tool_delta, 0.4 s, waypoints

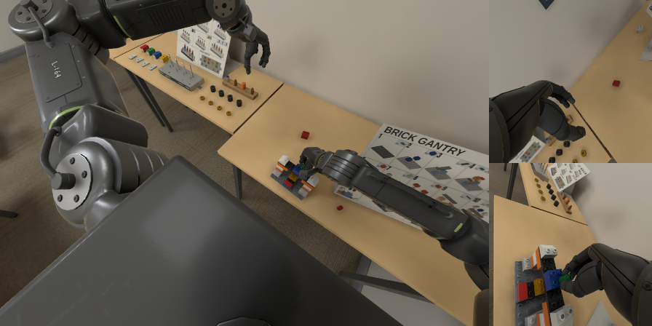R 210 512 269, -1 100 2, -5 -2 100, 7, tips 11 26 104, 20 46 106, 5 47 106, -8 36 47, -18 35 43. L 34 290 487, 0 100 0, -74 0 -68, 44, tips 13 -11 105, 20 -67 105, 5 -68 105, -8 -33 55, -18 -33 50. Base. Camera 1422, 0 88 48, 100 0 0

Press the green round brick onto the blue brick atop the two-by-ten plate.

R500500509500500500493t502518494i498490496m500491496r500499500l500500500 L500500500t500500500i500500500r500500500l501500500 B500500500
